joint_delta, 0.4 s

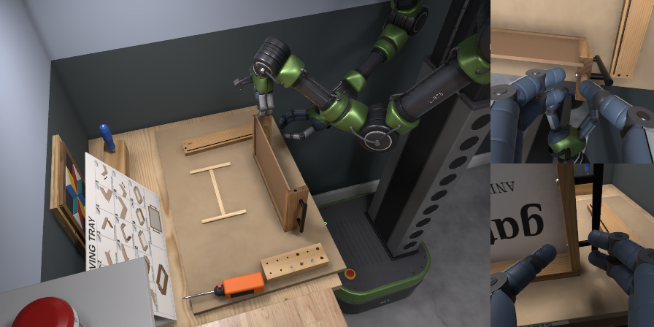R joints -26 -39 108 139 -15 -44, 390 -129 974, 97 -8 -21, -8 -100 1, 31, tips 0 -25 145, 12 24 146, -12 24 147. L joints -36 22 102 29 -99 136, 476 -119 1098, 3 5 -100, 0 -100 -5, 14, tips 0 15 145, 12 -15 146, -12 -15 147. Torso joints 752. Base. Camera 769 755 1951, -17 -62 -77, -96 29 -3

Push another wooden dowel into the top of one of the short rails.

R501500501493501507501t500499500i500500500m500500500 L500497491494502496502t500502502i500499501m500500499 B500500500
